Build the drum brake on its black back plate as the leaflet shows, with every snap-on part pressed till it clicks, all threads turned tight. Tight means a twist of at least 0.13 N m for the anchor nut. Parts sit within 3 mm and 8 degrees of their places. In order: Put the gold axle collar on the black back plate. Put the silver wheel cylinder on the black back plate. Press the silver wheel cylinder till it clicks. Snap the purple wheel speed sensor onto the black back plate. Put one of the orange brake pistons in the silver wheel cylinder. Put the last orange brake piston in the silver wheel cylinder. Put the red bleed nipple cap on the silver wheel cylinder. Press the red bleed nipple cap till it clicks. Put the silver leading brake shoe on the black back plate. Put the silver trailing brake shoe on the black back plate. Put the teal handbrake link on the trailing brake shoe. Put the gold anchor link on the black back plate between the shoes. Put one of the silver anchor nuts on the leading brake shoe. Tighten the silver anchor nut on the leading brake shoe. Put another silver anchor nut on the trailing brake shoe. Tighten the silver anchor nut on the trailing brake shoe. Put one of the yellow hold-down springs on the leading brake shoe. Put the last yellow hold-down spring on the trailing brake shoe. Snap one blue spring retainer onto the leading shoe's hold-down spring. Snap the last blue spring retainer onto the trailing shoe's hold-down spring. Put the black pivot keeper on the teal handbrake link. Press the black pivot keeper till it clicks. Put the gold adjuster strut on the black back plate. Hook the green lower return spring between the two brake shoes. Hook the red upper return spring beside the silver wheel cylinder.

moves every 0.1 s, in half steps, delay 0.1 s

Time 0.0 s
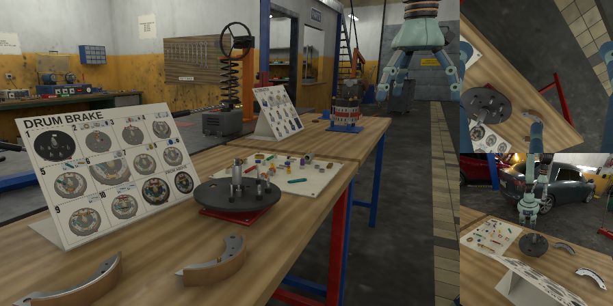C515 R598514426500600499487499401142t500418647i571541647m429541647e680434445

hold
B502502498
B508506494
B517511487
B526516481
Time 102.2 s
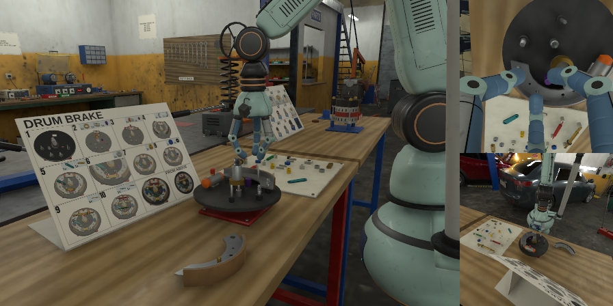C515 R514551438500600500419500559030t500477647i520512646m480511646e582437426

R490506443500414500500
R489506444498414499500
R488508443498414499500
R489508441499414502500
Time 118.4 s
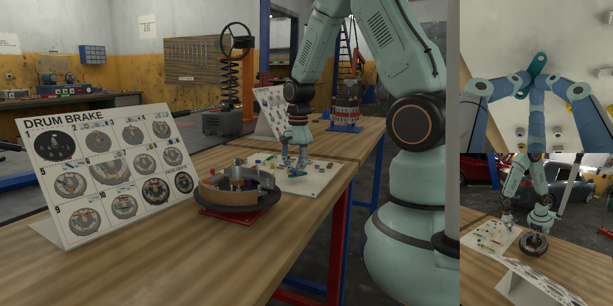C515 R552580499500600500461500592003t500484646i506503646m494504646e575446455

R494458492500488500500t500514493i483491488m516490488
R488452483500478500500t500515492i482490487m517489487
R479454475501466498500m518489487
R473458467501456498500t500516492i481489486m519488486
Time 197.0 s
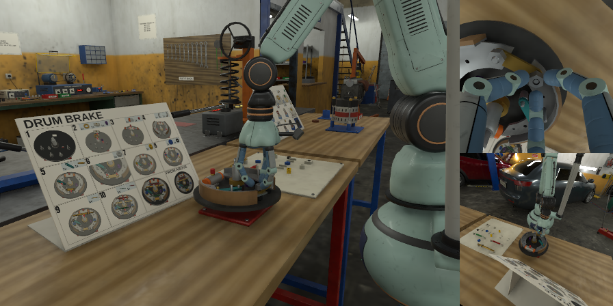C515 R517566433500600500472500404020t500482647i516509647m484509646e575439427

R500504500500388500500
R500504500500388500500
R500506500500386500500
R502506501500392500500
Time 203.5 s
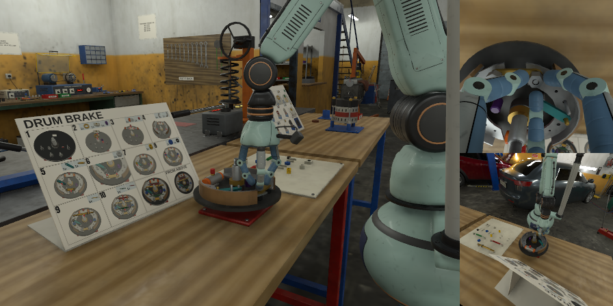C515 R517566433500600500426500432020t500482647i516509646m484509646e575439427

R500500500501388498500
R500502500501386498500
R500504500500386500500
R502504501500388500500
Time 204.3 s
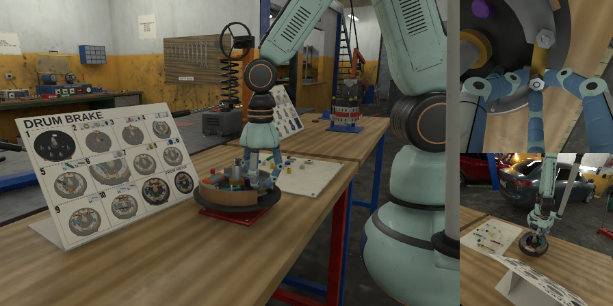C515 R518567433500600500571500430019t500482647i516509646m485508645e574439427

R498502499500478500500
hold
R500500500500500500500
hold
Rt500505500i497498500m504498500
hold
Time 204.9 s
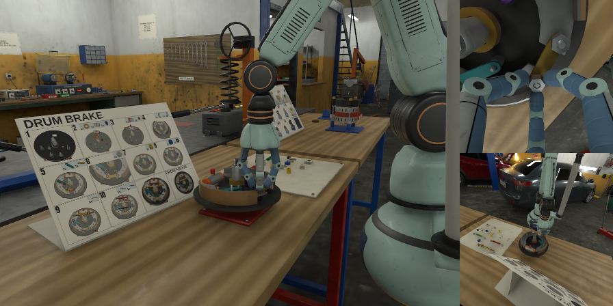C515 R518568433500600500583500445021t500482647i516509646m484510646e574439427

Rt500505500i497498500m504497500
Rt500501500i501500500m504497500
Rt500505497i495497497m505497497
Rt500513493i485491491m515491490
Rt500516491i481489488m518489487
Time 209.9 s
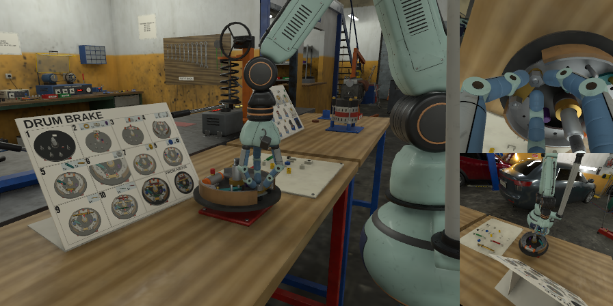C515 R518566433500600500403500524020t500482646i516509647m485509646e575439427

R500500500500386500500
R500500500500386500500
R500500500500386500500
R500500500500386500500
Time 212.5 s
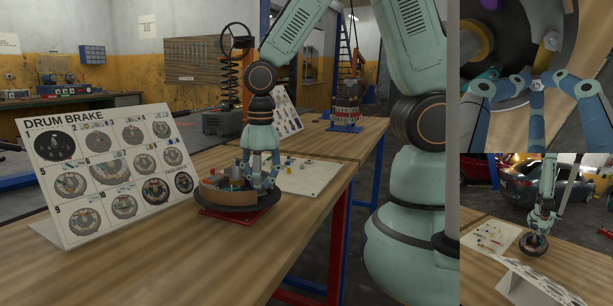C515 R518568433500600500558500419011t500486646i513506647m490509646e573439427

R500500500500614500500i478489486m516486488
R500500500500614500500t500515492i478491487m514486490
R500498500500616500500t500517491i476489485m517486488
R500500500500616500500t500519489i474488483m520485485
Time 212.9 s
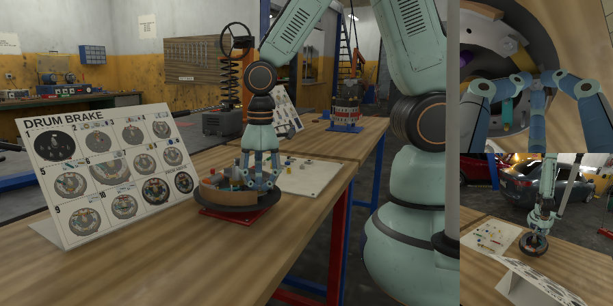C515 R518568433500600500476500403011t500486646i512506647m489507646e573439427

R500500500500614500500t500521487i473486480m523484482
R500500500500614500500t500521488i473486481
R500500500500616500500
R500500500500616500500
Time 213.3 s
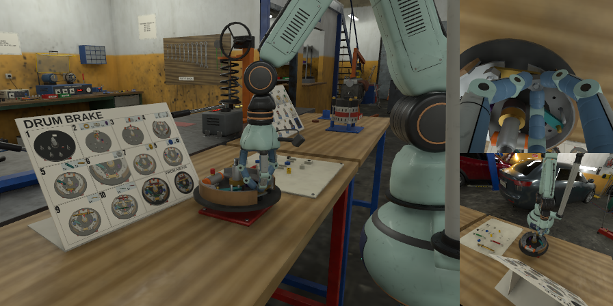C515 R518568433500600500416500446011t500486646i512506646m489507646e573439427

R500500500500614500500
R500500500500614500500t500519490i475489484m520485485
R498500499500614500500t500520489i472492483m521482484
R498502499502616501500t500521488i470494482m521480483
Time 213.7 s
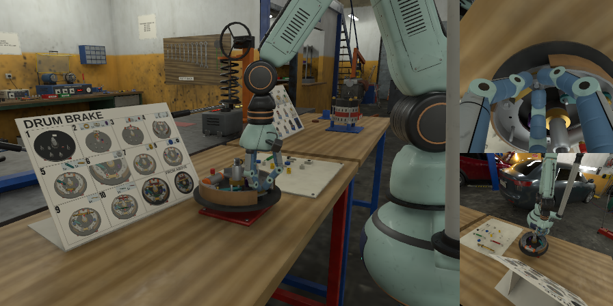C515 R518568433500600500409500541011t500486646i513504646m490508646e573439427

R498500499502614501500m522481482
R500500500500614500500
R500500500500614500500i473489482m525484481
R500500500500616500500
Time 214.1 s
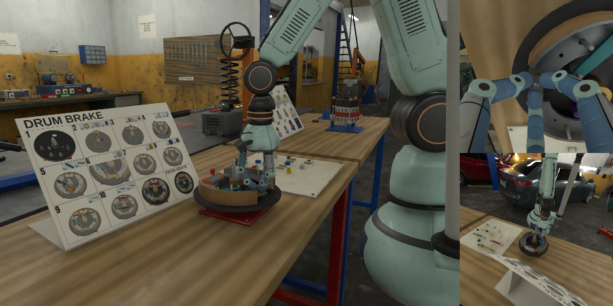C515 R517568433500600500472500596011t500487646i510507646m487506647e573439427

R500500500500616500500
R500500500500612500500
R500500500502614501500
R501500498500614503500
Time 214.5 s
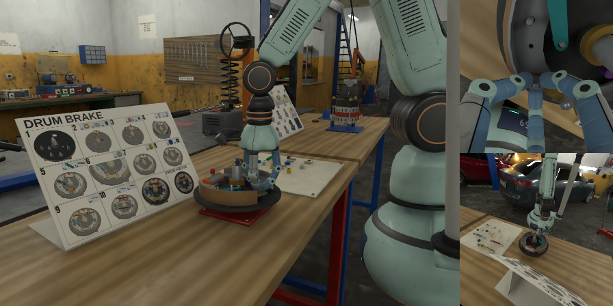C515 R517568433500600500556499583010t500487646i511507646m487506647e573440427

R501500498499608502500t500516492i480491488m520488487
R500500500500566500500t500505497i492496496m507495496
R500500500500524500500t500499500i501500500m499500500
Rt500497500i502502500m497501500
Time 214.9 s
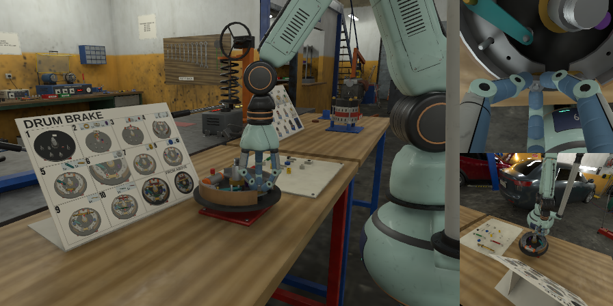C515 R517568433500600500590500545013t500486646i512507647m486507647e573439427

Rt500496500i502502500m497501500
hold
Rt500499500
Ri502501500
R500500500500492500500t500499500
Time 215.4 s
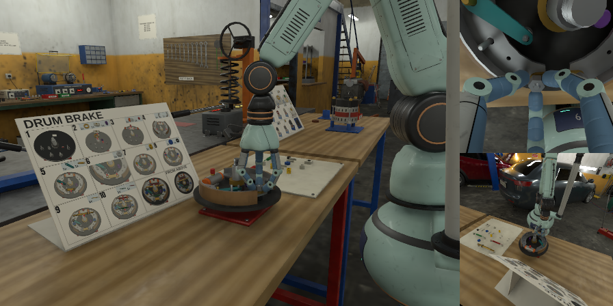C515 R517568433500600500590500545019t500482646i514509647m484508647e573439427

R500496500500452500500t500499500m500501500
R500494500500408500500
R500492500500390500500
R500492500501386498500
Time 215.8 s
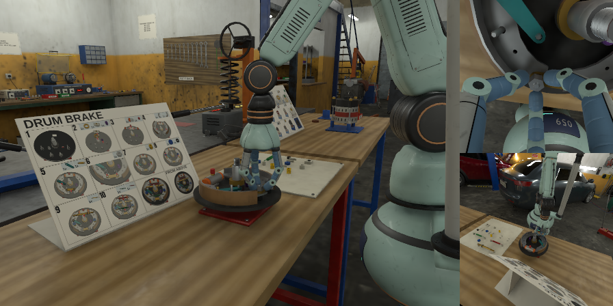C515 R517567433500600500559500580020t500482646i516509647m484509647e574439427

R501494498501386498500
R500496500500386500500
R500498500498386499500
R500500500498386499500
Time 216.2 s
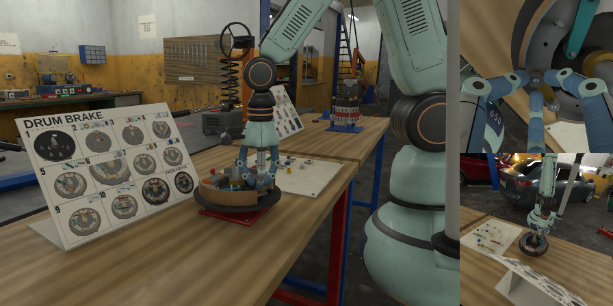C515 R518566433500600500477500597021t500482646i516509647m484509647e575439427

R500500500500386500500
R500500500500386500500
R500500500500384500500
R500500500500386500500
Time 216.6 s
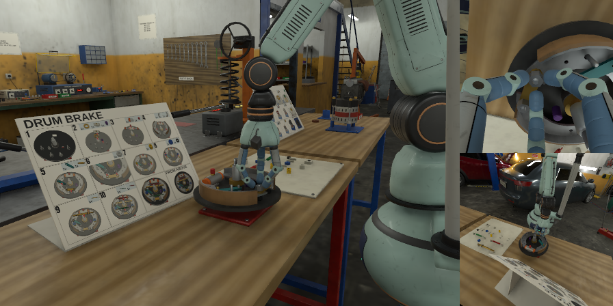C515 R517566433500600500410500545021t500482646i516509647m484509647e575439427

R500500500501386498500
R500500500501386498500
R500500500500388500500
R500500500500386500500
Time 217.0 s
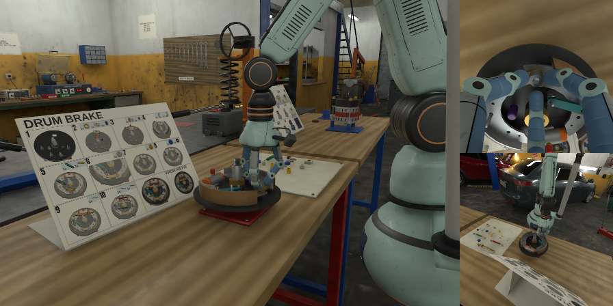C515 R518566433500600500408500460021t500482646i516509647m484509647e575439427

R500500500500386500500
R500500500501386498500
R500502500501386498500
R500504500498386499500
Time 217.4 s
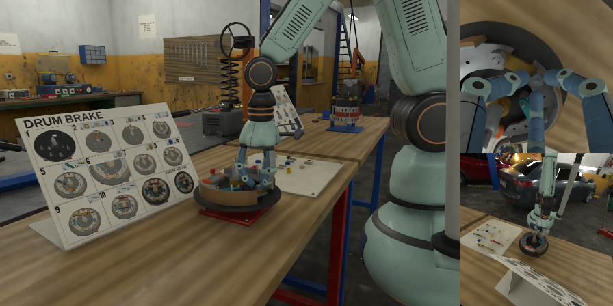C515 R518566433500600500471500404021t500482646i516509647m484509647e575439427

R500506500498386499500
R500506500500386500500
R500508500500384500500
R500508500500392500500
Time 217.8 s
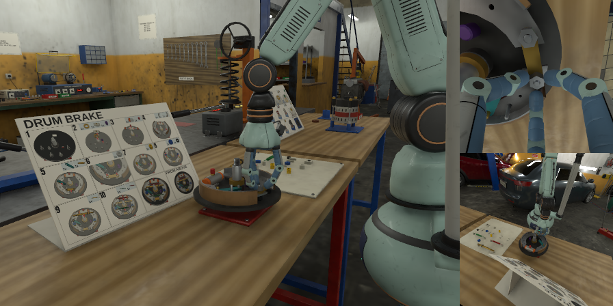C515 R517567433500600500555500416020t500482646i516509647m483506646e573439427

R501506498500434500500
hold
Rm498507502
Rm497509503
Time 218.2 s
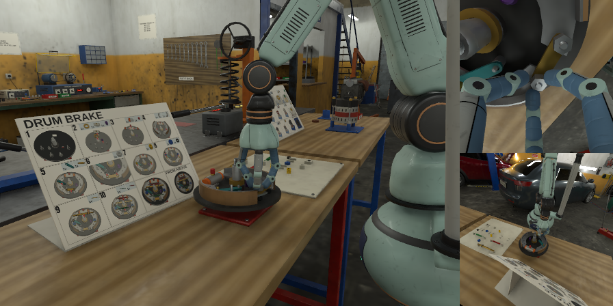C515 R517568433500600500583500445018t500482646i516510647m486503645e573439427

Rt500504500i495497499m498508502
Ri495497500m498506502
Rt500505500m499500500
Rt500502500i501500500m499499500
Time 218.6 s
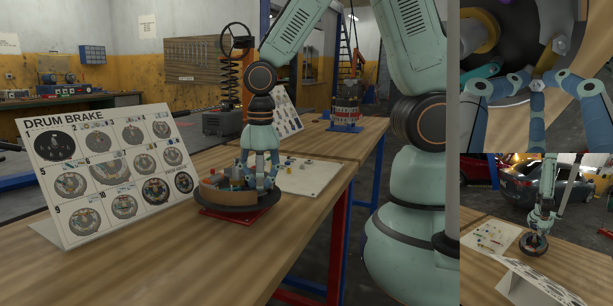C515 R518568433500600500583500445017t500484646i514508647m485510646e573440427

Rt500507496i490494494m509494495
Rt500514492i481488487m518489490
R500500500500508500500t500511494i483490490m514491492
R500498500500548500500t500512494i482489489m513492493
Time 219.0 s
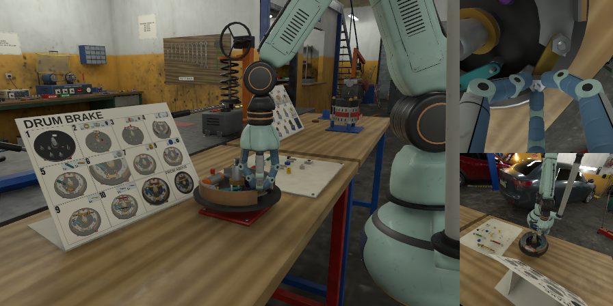C515 R518568433500600500582500443011t500487646i512507646m488507645e573440427

R500498500502590501500t500513493i481489488m514492492
R500498500502610501500t500514493i480489487m515491491
R500500500500616500500m513488491
R500500500500614500500t500513493i480491488m511489493
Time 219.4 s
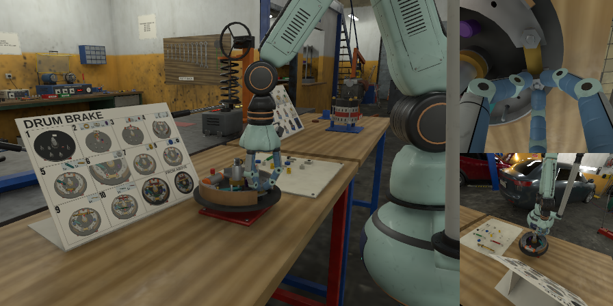C515 R518568433500600500519500402011t500487646i513506646m490508644e573440427

R500498500500614500500t500515492i478490486m514488491
R500500500500614500500t500517490i475489483m516487488
R500500500500614500500t500519488i473487481m519486485
R498500499500616500500t500519489m519486486
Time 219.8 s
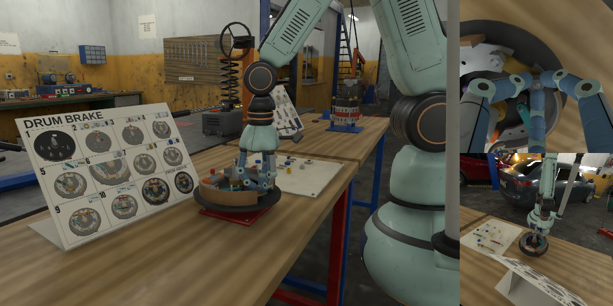C515 R518568433500600500437500422011t500487646i512506646m489508644e573440427

R498498499500614500500
R500498500502614501500i474487482
R500500500500616503500
R500500500499616502500
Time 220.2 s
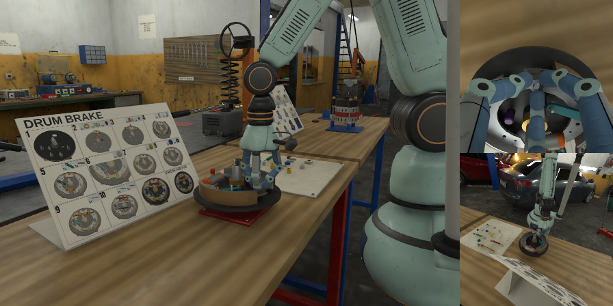C515 R518568433500600500400500498011t500487646i513502646m489509645e573439427

R498500499500616500500i472493483m518484486
R498502499500614500500t501519489i471496483m517482486
R498502499500616500500t501517490i474497485m514483488
R499500502500614500500t501518490i473495484m517483486
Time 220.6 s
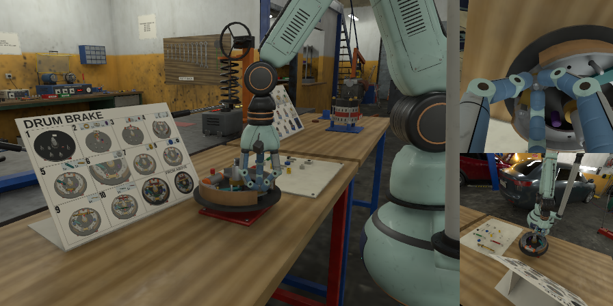C515 R517568433500600500435500576011t500487645i512504646m487507645e573439427

R502500501500614500500t501519489i473492483m521484484
R502500501500614500500t501519489i475491483
R503500500500612500500t501518489m523486484
R503500500500616500500
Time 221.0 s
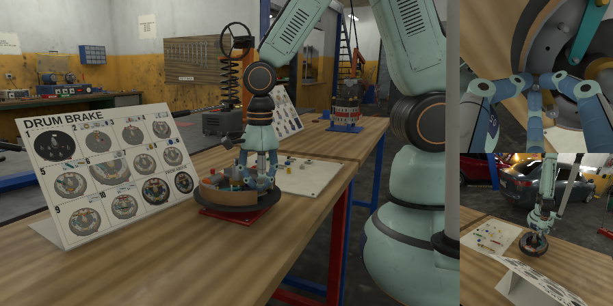C515 R517568433500600500515500599011t500487645i510507645m486506645e573440427

R503500500500616500500
R503500500500614500500
R504500498500606500500t500514492i481492488m518489488
R504500498500564500500t500505498i493497497m506496497
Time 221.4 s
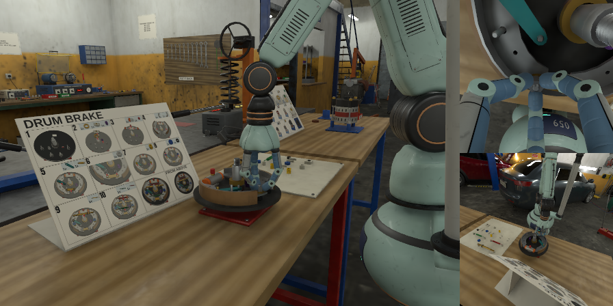C515 R517568433500600500585500553011t500487645i511506646m487507645e573440427

R503500497500524500500t500499500i500501500m499500500
Rt500498500i500503500m497500500
R501502498m497499500
hold
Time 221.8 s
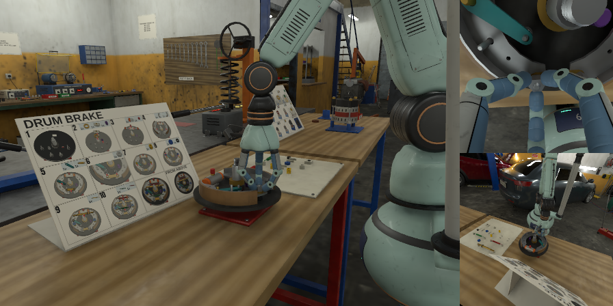C515 R518568433500600500590500544016t500485646i514507646m485508645e573440427

R500500500500490500500m500499500
R500496500500452500500m501499500
R500492500501412498500i498500499
R501490498501394498500
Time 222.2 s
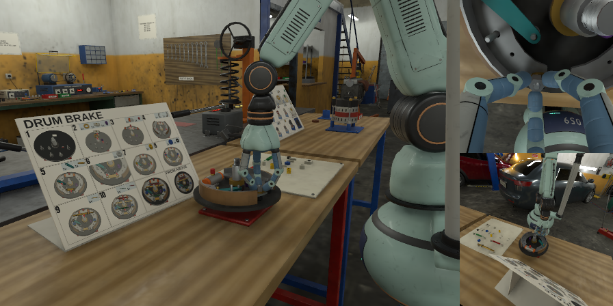C515 R518568433500600500568500573016t500484646i513509646m485507645e574439427

R501492498500392500500i498499499
R500496500498390499500
R499500502498390499500
R499504502500392500500t500499500i503501500m500501500
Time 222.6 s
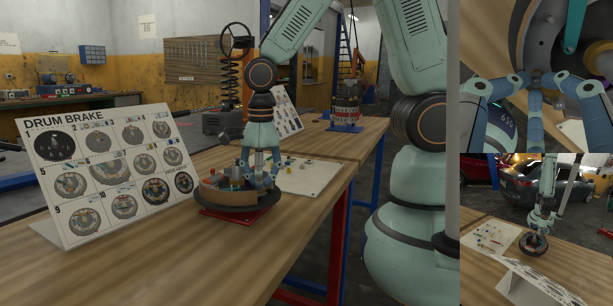C515 R518566433500600500492500600014t500484646i511508645m485507645e574439427

R500506500500392500500t500498501i504501501m499502501
R501508498500390500500i504501501
R500508500500398500500t500498501
R500506500500436500500
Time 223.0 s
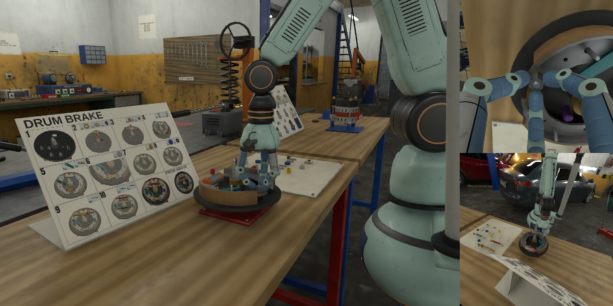C515 R518568433499600500422499563019t500483646i515509646m484508646e573439427

hold
hold
hold
R500500500501490498500
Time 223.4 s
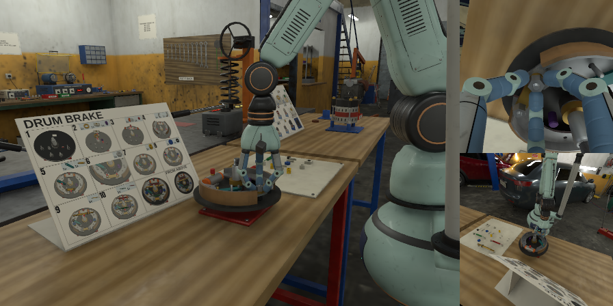C515 R518568433499600500417499555019t500482647i515509646m484509646e573439427

R502500501501482498500t500505500i497498500m504498500
R502500501500488500500
R500500500t500505500i497498500
Rt500501500i500499500m501500500
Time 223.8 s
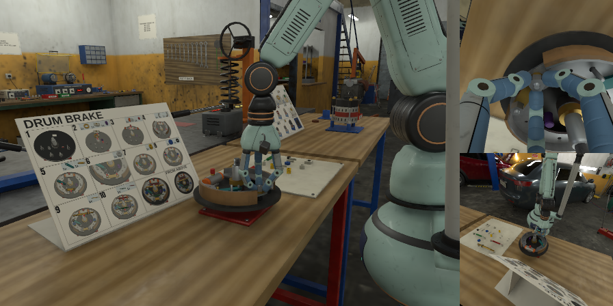C515 R518568433500600501412500548014t500485647i514508647m487507647e573439427

Rt500511495i487492493m513493493
Rt500521487i475485482m525486482
Rt500528481i468481472m532481472
Ri469482473m531482473
R500498500500504500500t500526483i469482474m531482474
R500498500500522500500t500525483
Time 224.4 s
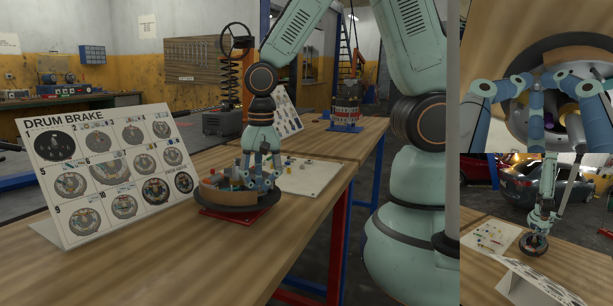C515 R518569433500600500412500548010t500488646i512507645m488507645e573440427

R500498500500540500500
R500498500500548500500
R500498500500550500500
R498498499500550500500i467485474m528480474
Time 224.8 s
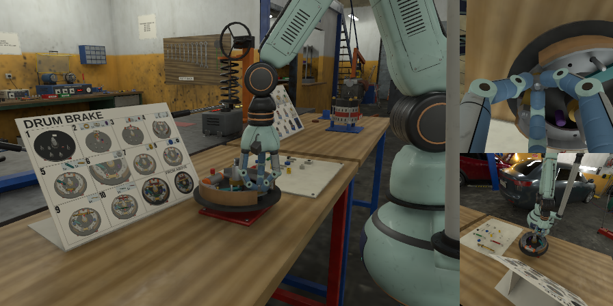C515 R518569433500600500430500572010t500488646i513505645m490509645e573440427

R498500499499550502500m527479475
R497500500499550502500
R497500500500546500500i466487474m526477475
R497500500502530501500
